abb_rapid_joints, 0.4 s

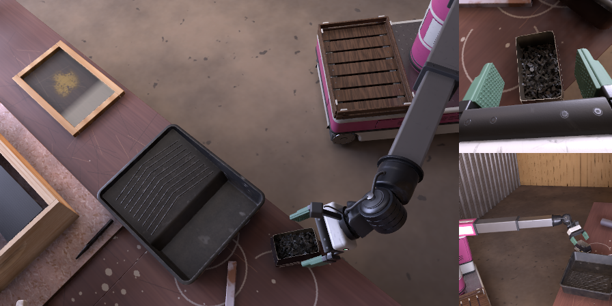R joints -57 94 314 236 -46 -61 -119, 676 936 76, 82 11 -57, 13 -99 0, 94. Camera 751 1163 953, 8 -46 -88, -99 4 -11
MoveAbsJ [-57.3,93.8,313.6,236.0,-46.3,-60.5,-118.5], vmax, fine, tool0;
g_MoveTo 94.0;

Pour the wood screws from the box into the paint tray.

MoveAbsJ [-57.3,91.4,311.9,235.3,-47.2,-58.9,-116.6], vmax, fine, tool0;
